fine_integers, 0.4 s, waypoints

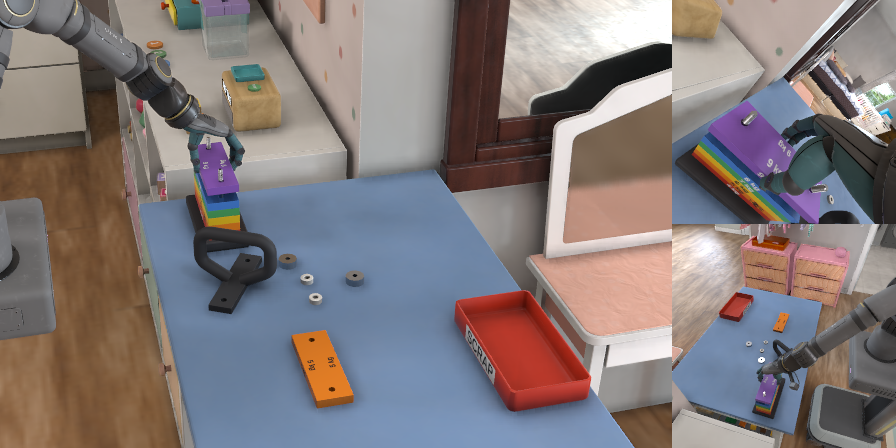R 480 272 128, 0 0 -100, 100 -1 0, 49, tips 12 9 105, 21 71 105, 5 71 105. Base. Camera 202 -1485 1081, 24 82 -52, 96 -27 2
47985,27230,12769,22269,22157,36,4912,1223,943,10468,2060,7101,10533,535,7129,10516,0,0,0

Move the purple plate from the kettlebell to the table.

48012,27194,15713,22329,22021,-130,3426,1757,5876,8336,1809,4318,9928,435,4610,9760,4,13,0
